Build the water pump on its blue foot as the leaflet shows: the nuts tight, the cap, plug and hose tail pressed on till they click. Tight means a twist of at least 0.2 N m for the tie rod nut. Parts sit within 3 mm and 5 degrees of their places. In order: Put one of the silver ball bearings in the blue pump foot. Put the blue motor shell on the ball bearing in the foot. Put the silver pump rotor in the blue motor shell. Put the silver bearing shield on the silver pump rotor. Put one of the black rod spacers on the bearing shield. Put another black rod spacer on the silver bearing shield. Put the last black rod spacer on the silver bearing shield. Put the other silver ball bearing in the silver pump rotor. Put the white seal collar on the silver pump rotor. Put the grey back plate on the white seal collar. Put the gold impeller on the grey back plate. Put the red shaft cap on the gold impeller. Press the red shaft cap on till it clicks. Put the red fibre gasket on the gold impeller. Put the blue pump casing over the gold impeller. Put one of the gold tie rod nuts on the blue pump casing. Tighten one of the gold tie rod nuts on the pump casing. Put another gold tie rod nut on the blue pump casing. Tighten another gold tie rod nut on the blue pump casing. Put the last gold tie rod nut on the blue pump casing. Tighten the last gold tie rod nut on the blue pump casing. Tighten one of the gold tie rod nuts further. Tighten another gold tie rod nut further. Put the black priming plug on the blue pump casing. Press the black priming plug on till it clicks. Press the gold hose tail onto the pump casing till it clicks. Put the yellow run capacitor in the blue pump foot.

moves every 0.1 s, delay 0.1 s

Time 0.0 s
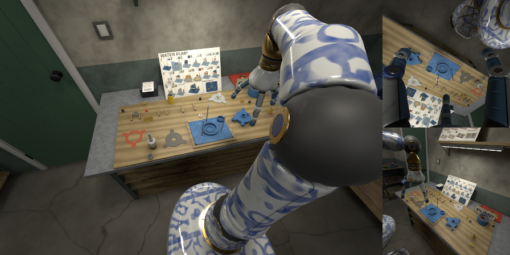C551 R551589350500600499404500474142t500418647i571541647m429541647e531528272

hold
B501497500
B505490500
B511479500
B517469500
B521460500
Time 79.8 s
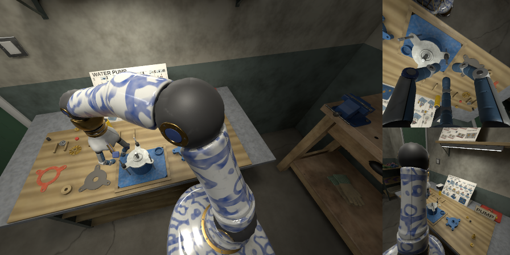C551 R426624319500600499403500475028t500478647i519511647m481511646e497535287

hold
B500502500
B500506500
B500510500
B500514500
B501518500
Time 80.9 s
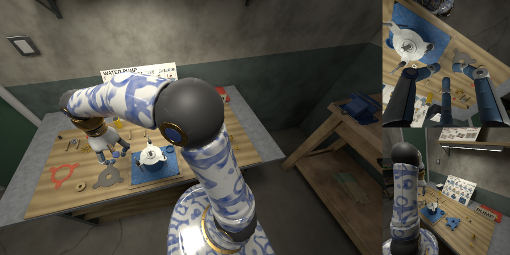C551 R426624319500600499403499475028t500478647i519511647m481511646e498535287

B501538500
B501541500
B501544499
B501545499
B501547500
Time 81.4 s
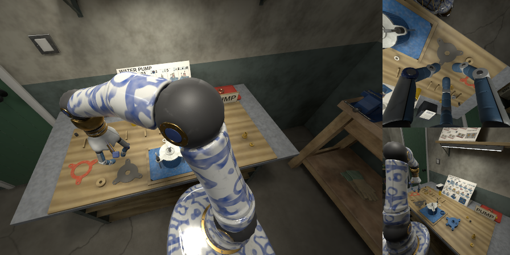C551 R426624319500600499403500475028t500478647i519511647m481511646e499535288

B501549500
B501550499
B501551499
B502553500
B502552500
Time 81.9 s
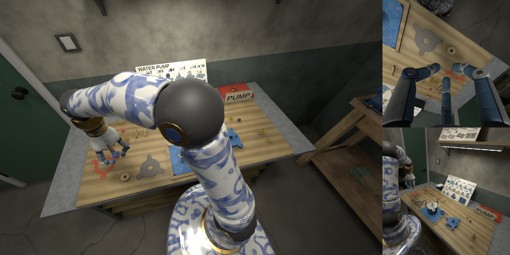C551 R426624319500600499403499475028t500478647i519511647m481511646e499535288

B501552500
B501552499
B501552499
B501551500
B501550500
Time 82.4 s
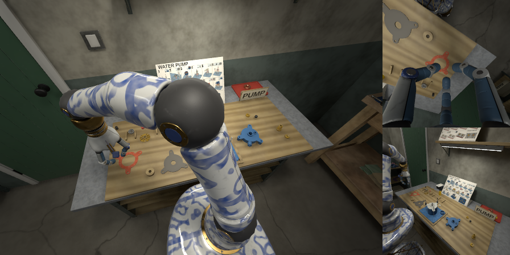C551 R426624319500600499403500475028t500478647i519511647m481511646e499535288

B502548499
B501546499
B501544500
B501542500
B501539500
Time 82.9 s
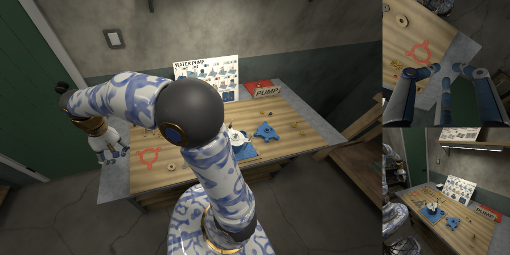C551 R426624319500600499403500475028t500478647i519511647m481511646e499535288

B501537499
B501534500
B501530500
B501526500
B500523499
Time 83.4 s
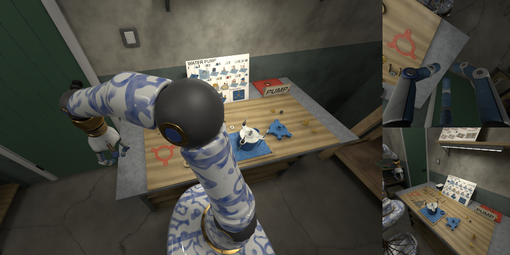C551 R426624319500600499403500475028t500478647i519511647m481511646e498535287

B500519500
B500516500
B501511500
B500507500
B500503500
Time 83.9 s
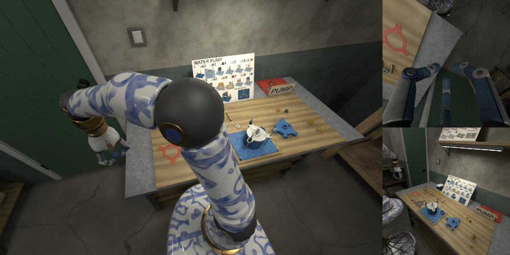C551 R426624319500600499403500475028t500478647i519511647m481511646e497535287

hold
hold
R503499513t500499500i501501500m498501500
R505499527500501500500t500498500i502501500
R507505539500502500500
